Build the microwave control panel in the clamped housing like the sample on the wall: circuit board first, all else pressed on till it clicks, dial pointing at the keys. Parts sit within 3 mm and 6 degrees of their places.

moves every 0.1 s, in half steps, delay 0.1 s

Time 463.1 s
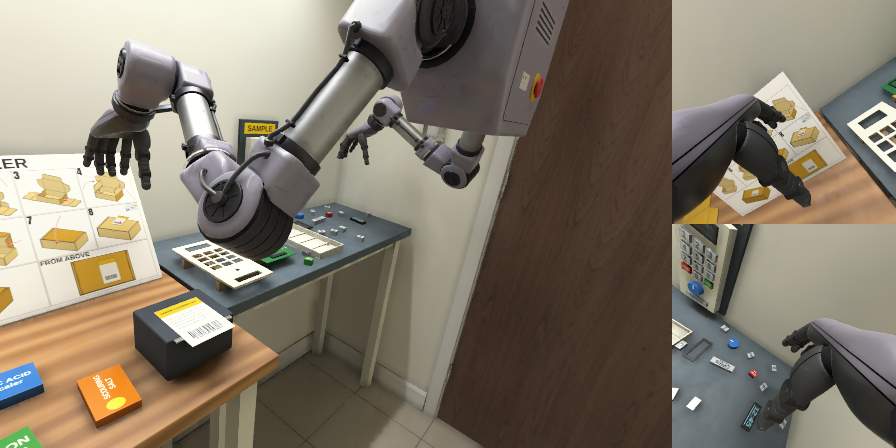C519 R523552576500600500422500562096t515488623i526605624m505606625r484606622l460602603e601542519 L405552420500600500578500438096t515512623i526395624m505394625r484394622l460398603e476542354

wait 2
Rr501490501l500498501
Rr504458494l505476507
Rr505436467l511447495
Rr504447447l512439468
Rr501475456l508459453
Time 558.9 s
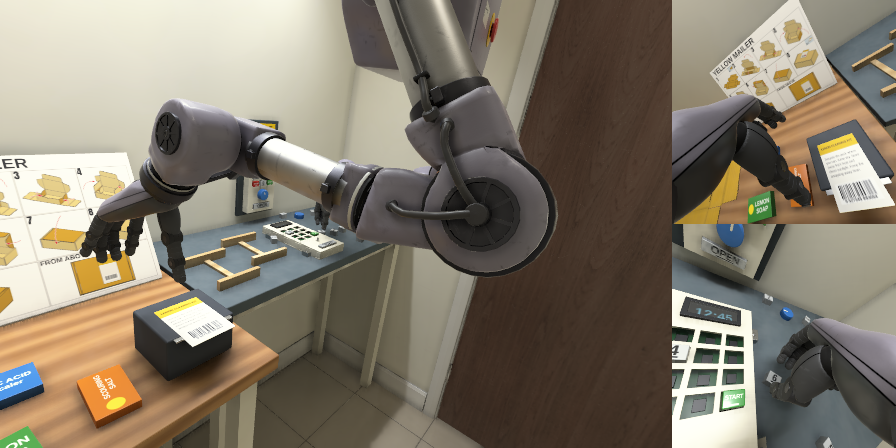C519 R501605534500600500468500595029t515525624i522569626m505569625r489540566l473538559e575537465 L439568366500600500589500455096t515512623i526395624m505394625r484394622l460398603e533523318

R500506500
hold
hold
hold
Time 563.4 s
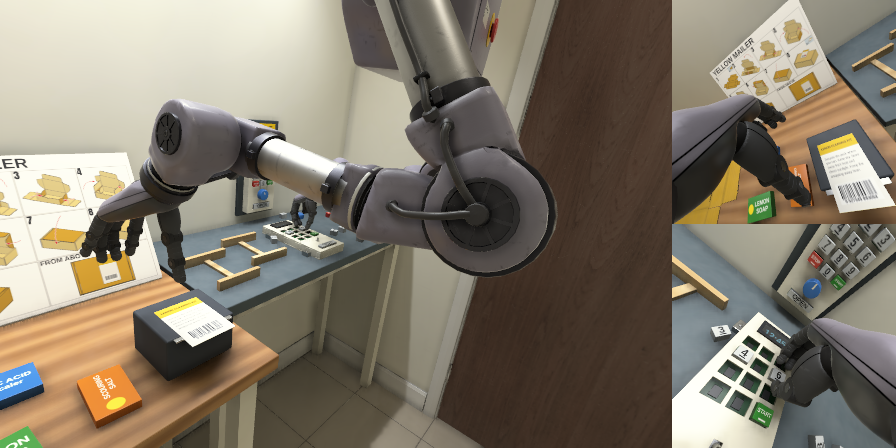C519 R485603526501600500421501562025t515528624i522569625m505567625r488542558l473539553e570538466 L439568366500600500589500455096t515512623i526395624m505394625r484394622l460398603e533523318

Ri500498500r500499505l500499505
Rr500499506l500499504
R499500503l500499503
R489502513501500502500
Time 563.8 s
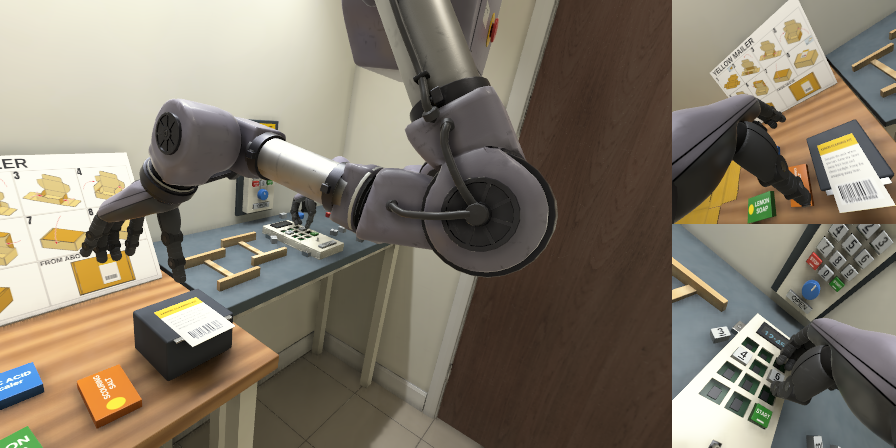C519 R485603526501600500421501562024t515527625i522567625m505566625r489540565l473538558e569538466 L439568366500600500589500455096t515512623i526395624m505394625r484394622l460398603e533523318

R479504520r500500501
R483506516r500500501
R494512505
R504516498
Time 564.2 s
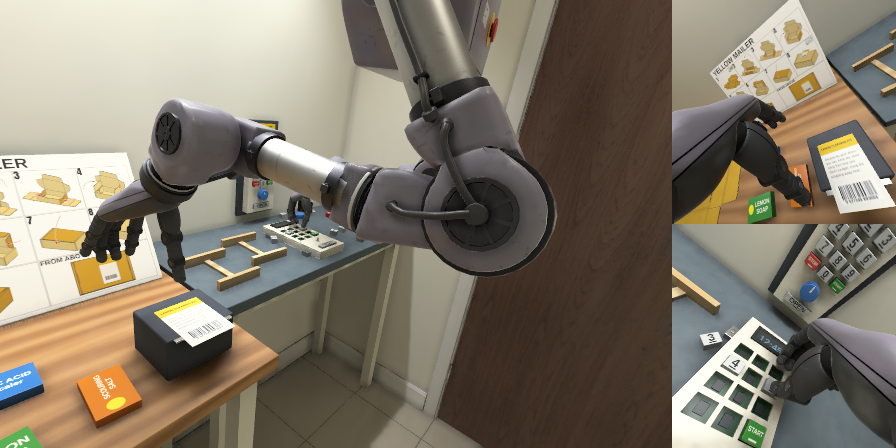C519 R482604529501600500421500561026t515526625i522567625m505566625r489540566l473537559e566539468 L439568366500600500589500455096t515512623i526395624m505394625r484394622l460398603e533523318

R504520495
R506520495
R506520495t500503499
R506520495501500502500t500504499
hold
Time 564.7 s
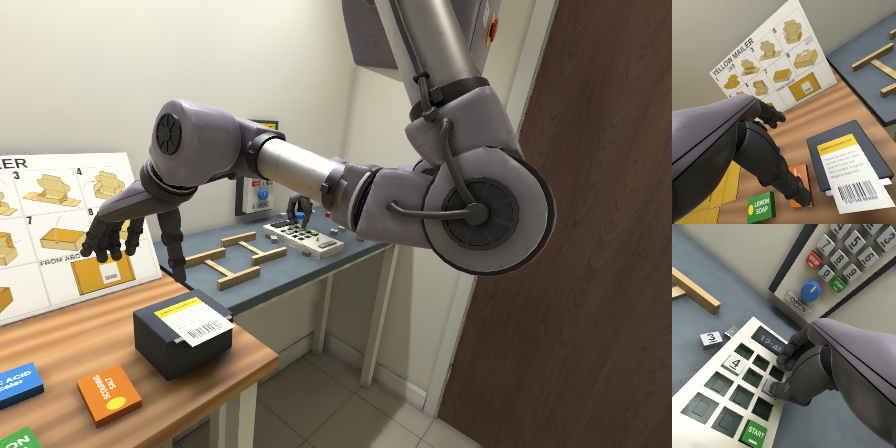C519 R482604529501600500421501561026t515525624i522567625m505566625r489540566l473537559e566539468 L439569366500600500589500455096t515512623i526395624m505394625r484394622l460398603e533523318

hold
R504504498t501504500
R503488501
R499470503t501503501
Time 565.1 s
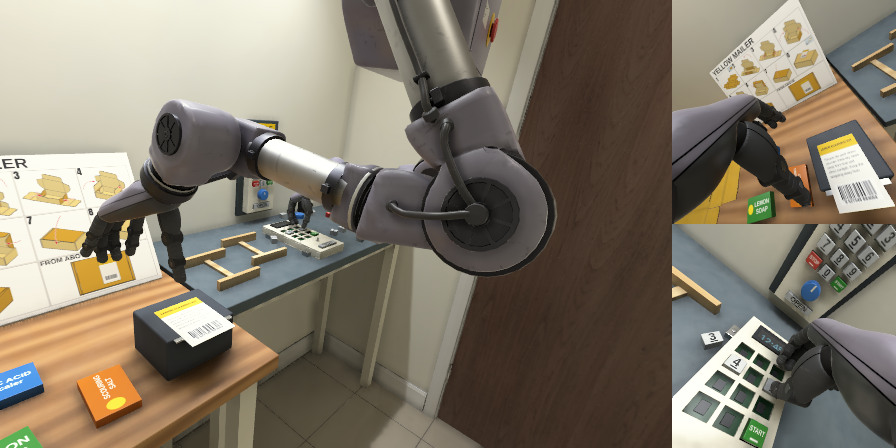C519 R482604529501600500421501561024t515527624i522567625m505566625r489540566l473537559e566539468 L439569366500600500589500455096t515512623i526395624m505394625r484394622l460398603e533523318

R499460503t500500501
R500468500t500498500
R499480498
R500490500
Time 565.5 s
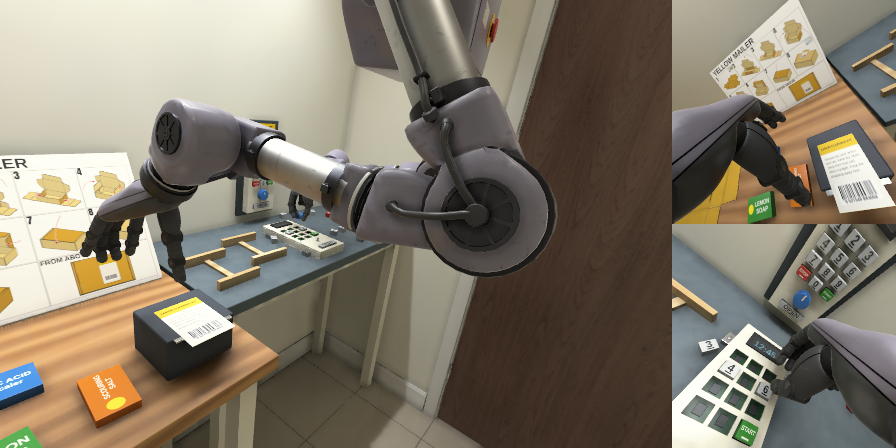C519 R482597529500600500421500561023t515529625i522567625m505566625r489540566l473537559e568538469 L439568366500600500589500455096t515512623i526395624m505394625r484394622l460398603e533523318

R500496500t500499500
hold
hold
hold
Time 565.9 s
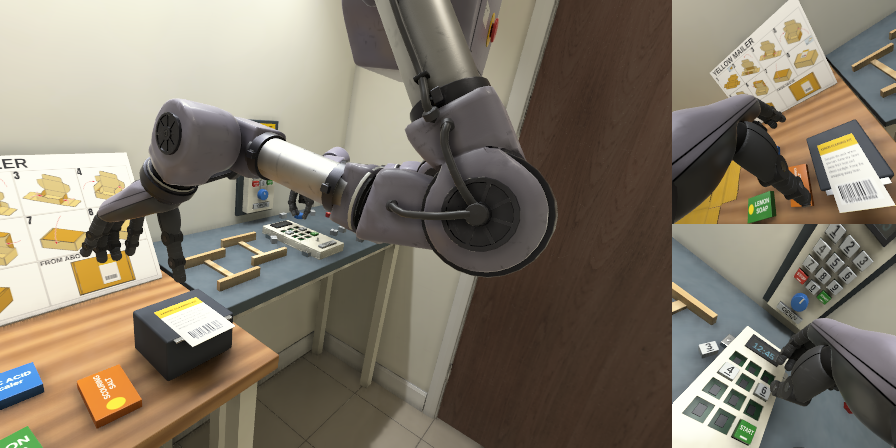C519 R482596529500600500421500561024t515527624i522567625m505566625r489540566l473537559e569538469 L439568366500600500589500455096t515512623i526395624m505394625r484394622l460398603e533523318

Rt514504500i501511501m500505502r500500501
Rt539524492i503536498m500522505r500499516l500500506
Rt550543477i506557487m500554499r499525548l499509530
Rt537558462i507562473m500576479r494577548l491545544
Rt503558457i504540477m500563473r492599519l485575527
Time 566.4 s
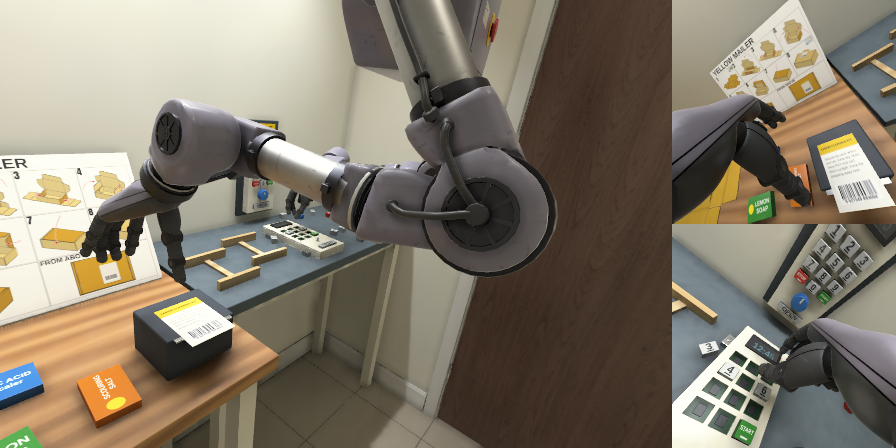C519 R482596529500600500421500561034t552546618i525600624m505589630r489539585l473537568e569538469 L439568366500600500589500455096t515512623i526395624m505394625r484394622l460398603e533523318

Rt488539470i502517487r493579489l485573500
Rt490515488i501506494m500506495r496534481
Rt495501501i500499501m500488510r499509492
Rt495492510i499489510m500444523r502478513l501498502
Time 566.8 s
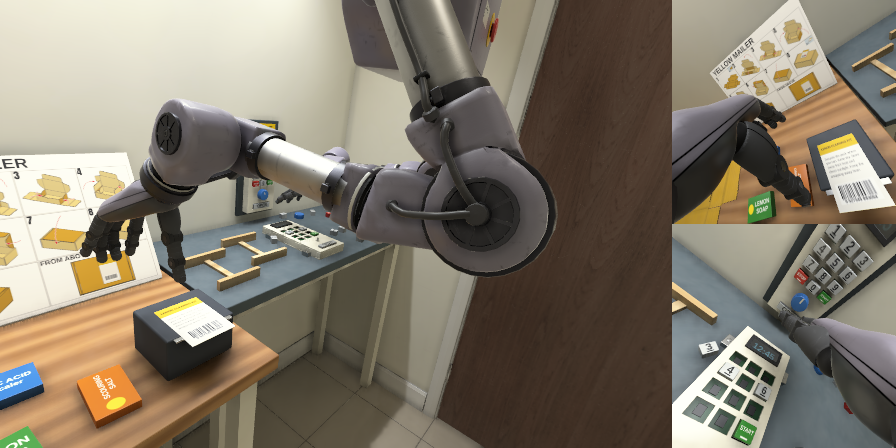C519 R482596529500600500421500561028t559602576i530639602m505651605r481638604l457615592e569538469 L439568366500600500589500455096t515512623i526395624m505394625r484394622l460398603e533523318

Rt488486515i498481515m500402496r507424512l509458515
Rt479481515i498479515m500406455r509400474l516423494
Rt480483512i498485509m500444440r506425441l515427462
Rt486492504i499491505m500485460l508459454
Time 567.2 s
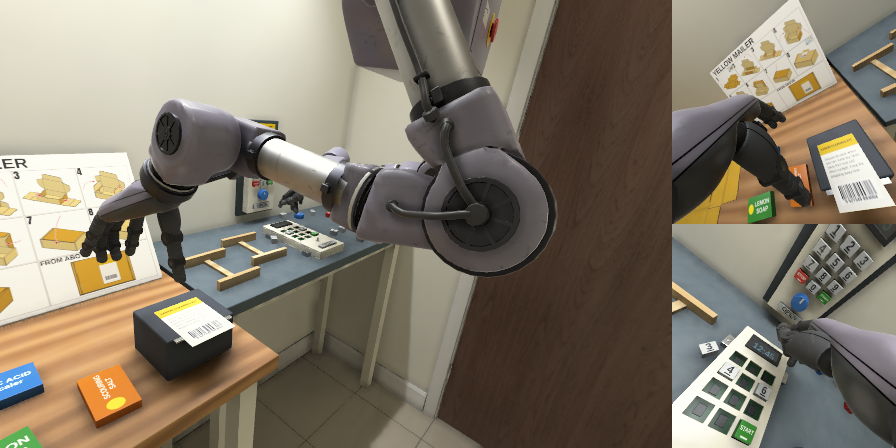C519 R482596529500600500421500561000t548589590i528623615m505554608r487567615l466576605e569538469 L439568366500600500589500455096t515512623i526395624m505394625r484394622l460398603e533523318

Rt495495502i499492504m500499487l501492468
Rt497498500m500501494
Rr500500498l500501495
R500494500
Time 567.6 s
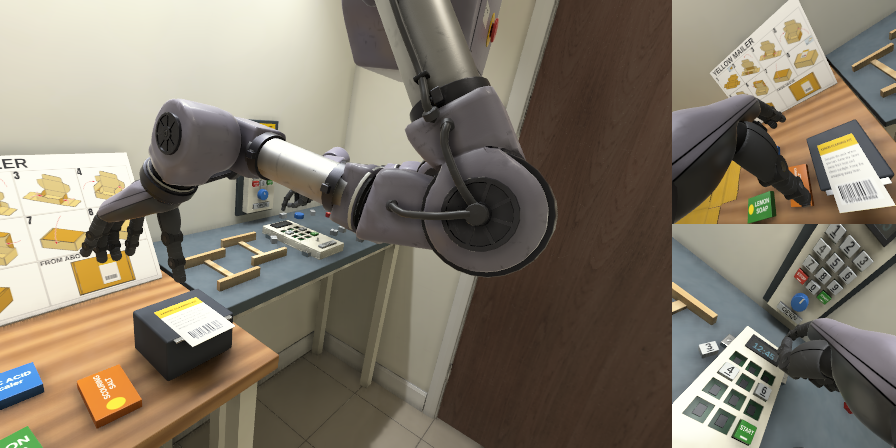C519 R482596529500600500421500561000t534579595i527611621m505540567r489538560l473536557e569538469 L439568366500600500589500455096t515512623i526395624m505394625r484394622l460398603e533523318

R499490498499494498500t500500499
R497490490495476494500t500500499
R492494481492458489500
R489498474492440481500
